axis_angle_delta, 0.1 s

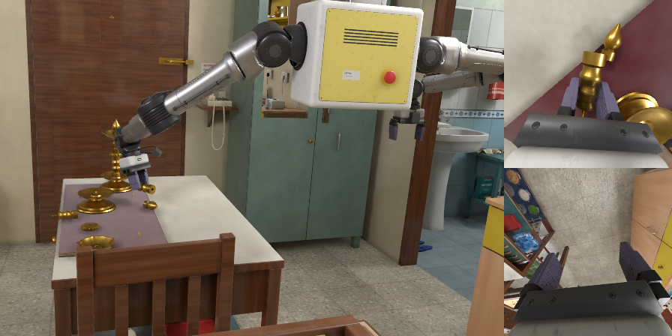R 260 -366 288, 0 0 -100, 0 -100 0, 94. L 394 567 77, -24 -24 -94, -71 70 0, 30. Base. Camera -1295 629 560, 94 -26 -23, -25 -97 6

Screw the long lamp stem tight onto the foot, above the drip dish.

right position: 0.0 0.0 0.0
left position: 0.0 0.1 0.1; rotation: -0.28 0.92 0.28 0.1; gripper: 0.0
base: 0.0 0.0 0.0
